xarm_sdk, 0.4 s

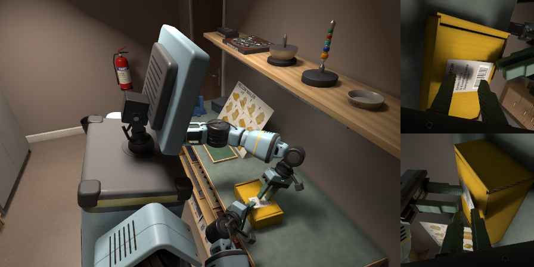R 411 -8 83, 83 48 -29, -25 -15 -96, 12. L 482 19 84, -50 1 -87, -87 0 50, 34. Base. Camera 55 -566 848, 23 80 -55, 95 -30 -3
right.set_servo_cartesian([411.2, -8.4, 83.0, -107.0, -0.1, -59.7])
right.set_gripper_position(94)
left.set_servo_cartesian([481.5, 19.1, 84.4, 149.9, 0.3, -90.1])
left.set_gripper_position(260)
base.move(0.0, 0.0, 0.0)

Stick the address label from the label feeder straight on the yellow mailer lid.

right.set_servo_cartesian([417.8, -41.7, 93.6, -110.0, -0.6, -51.3])
left.set_servo_cartesian([481.1, 19.5, 83.6, 150.2, 0.2, -90.1])
left.set_gripper_position(261)
base.move(0.1, -0.1, 0.0)
